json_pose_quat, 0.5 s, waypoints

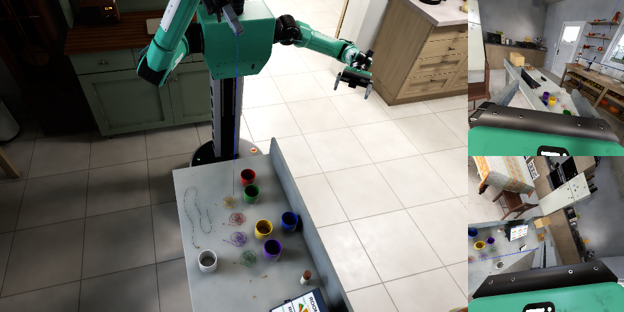R 675 -154 843, 87 27 -41, 46 -19 87, 2. L 540 356 467, 79 -61 -7, -61 -79 3, 110. Camera 1403 -351 1228, -63 17 -76, 24 97 2
{"right": {"position": [0.675, -0.154, 0.843], "rotation": [0.249, 0.599, 0.586, 0.485], "gripper": 0.002}, "left": {"position": [0.540, 0.356, 0.467], "rotation": [0.229, 0.695, -0.227, 0.642], "gripper": 0.110}}

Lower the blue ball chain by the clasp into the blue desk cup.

{"right": {"gripper": 0.000}, "left": {"rotation": [0.229, 0.695, -0.228, 0.642]}}
